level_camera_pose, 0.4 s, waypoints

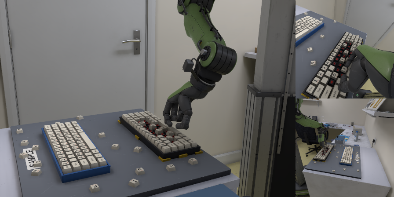R 72 312 792, -19 94 -28, -47 16 87, 13, tips 17 27 106, 17 67 108, 7 43 74, -10 41 66. Base. Camera 364, 0 28 96, 100 -1 0
R518578448481594472453516587013t500500500i500500500m500500500r500500500 B500500500

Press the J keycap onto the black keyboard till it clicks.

R518581446480594474456515588013
